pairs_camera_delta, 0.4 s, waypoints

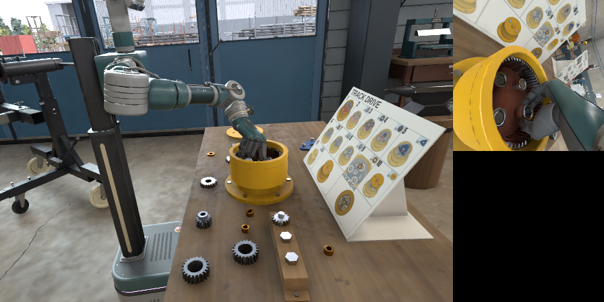R 66 42 806, -18 98 9, 79 20 -57, 23, tips 14 28 124, 24 66 125, 7 66 125, -10 43 56, -22 42 51. Base. Camera 453, -6 -91 -40

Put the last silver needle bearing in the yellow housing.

position x=+0 y=+1 z=+2 rotation rx=-0.1 ry=-0.2 rz=+0.3 grip=-14 thumb thumb_x=+3 thumb_y=+17 thumb_z=-5 index index_x=-2 index_y=-9 index_z=-3 middle middle_x=-1 middle_y=-10 middle_z=-3 ring ring_x=+0 ring_y=+0 ring_z=+0 little little_x=+0 little_y=+0 little_z=+0 | base forward=+0 left=+0 turn_left=+0.0
